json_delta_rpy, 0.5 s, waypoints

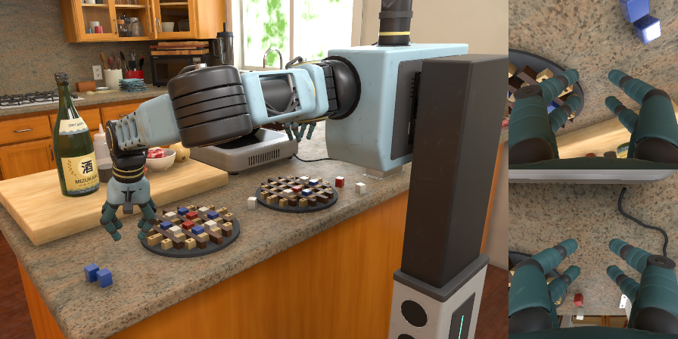R 534 -234 120, -1 0 -100, 3 -100 0, 34, tips 19 -25 131, 19 25 131, -19 25 131, -19 -25 131. L 343 492 79, 25 -1 -97, 43 90 11, 32, tips 18 24 131, 19 -24 131, -19 -24 131, -19 23 131. Base. Camera -427 784 469, 73 -61 -32, -65 -76 -2

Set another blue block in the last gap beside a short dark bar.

{"right": {"position": {"x": 0.2, "y": 0.7, "z": 0.1}, "thumb": {"thumb_x": 0.0, "thumb_y": -0.3, "thumb_z": -0.5}, "index": {"index_x": 0.0, "index_y": 0.1, "index_z": -0.1}, "middle": {"middle_x": 0.0, "middle_y": -0.7, "middle_z": -0.6}, "ring": {"ring_x": 0.0, "ring_y": -0.3, "ring_z": -0.2}}, "left": {"position": {"x": 9.1, "y": 94.3, "z": -16.7}, "rotation": {"roll": -9.0, "pitch": -5.2, "yaw": 27.2}, "thumb": {"thumb_x": 0.0, "thumb_y": 0.0, "thumb_z": -0.1}, "index": {"index_x": 0.0, "index_y": -0.1, "index_z": -0.1}, "middle": {"middle_x": 0.0, "middle_y": -0.1, "middle_z": -0.1}, "ring": {"ring_x": 0.0, "ring_y": 0.3, "ring_z": 0.1}}, "base": {"forward": 0.1, "left": 0.2, "turn_left": 0.0}}
